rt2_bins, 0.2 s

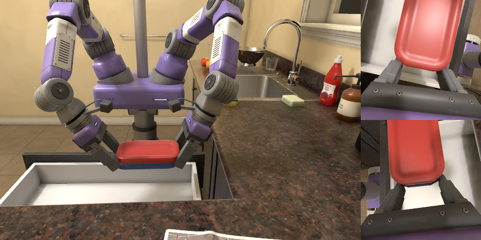R 542 -16 931, -5 58 -81, 100 8 0, 72. L 531 155 929, 4 -48 -88, -100 -8 0, 72. Camera 1123 138 1304, -91 3 -41, 3 100 2

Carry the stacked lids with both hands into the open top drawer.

0 130 104 106 128 128 124 65 133 104 106 128 128 123 67
